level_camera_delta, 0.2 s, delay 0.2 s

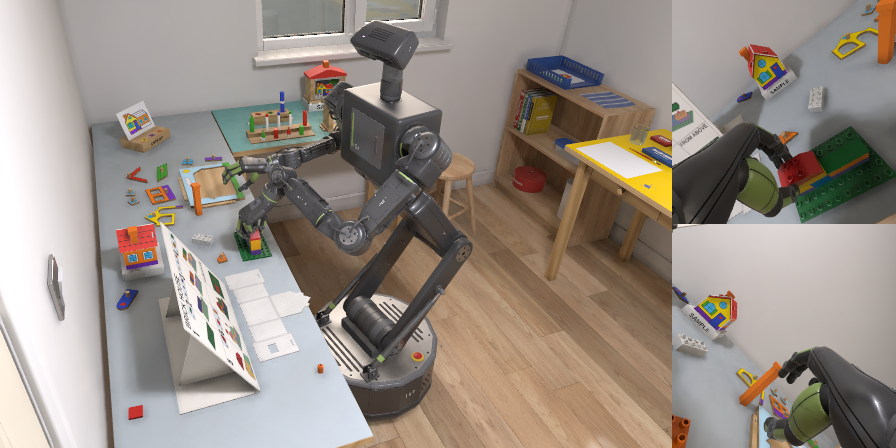R -327 998 1706, -70 71 -9, -64 -68 -35, 55, tips 15 12 124, 24 81 125, 6 81 125, -10 40 66, -22 39 60. L -229 1027 1456, 2 100 7, 93 -4 35, 25, tips 14 -24 124, 23 -64 125, 6 -64 124, -10 -43 56, -22 -41 51. Base. Camera 1109, 2 56 83, 100 -3 0

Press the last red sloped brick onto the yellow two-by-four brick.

R499501499500500500501t500500500i500500500r500500499l500500500 L501499499500500499510t500506500i500494500m500494500r500500499l501500500 B500500500
